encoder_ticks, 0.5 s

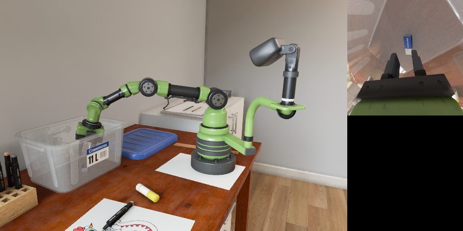R joints 11 74 43 -18 55 -115, 484 -100 83, 26 -9 -96, -97 -4 -25, 31. Camera 451 887 448, -30 -93 -24, -95 30 0
2171,2893,2532,1843,2679,736,31

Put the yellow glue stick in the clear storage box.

2136,2715,2598,1782,2859,637,50
